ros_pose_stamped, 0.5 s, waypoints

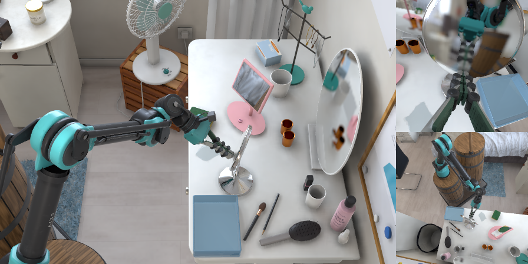R 309 673 158, 72 34 -61, 43 -90 0, 0. Camera 866 -72 1541, -40 43 -81, 72 70 2
pose: {position: {x: 0.3087, y: 0.6733, z: 0.1578}, orientation: {x: -0.876, y: -0.196, z: -0.430, w: 0.097}}
gripper: {position: 0.0000}

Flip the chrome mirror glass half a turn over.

pose: {position: {x: 0.3127, y: 0.6750, z: 0.1549}, orientation: {x: -0.874, y: -0.197, z: -0.433, w: 0.095}}
gripper: {position: 0.0003}
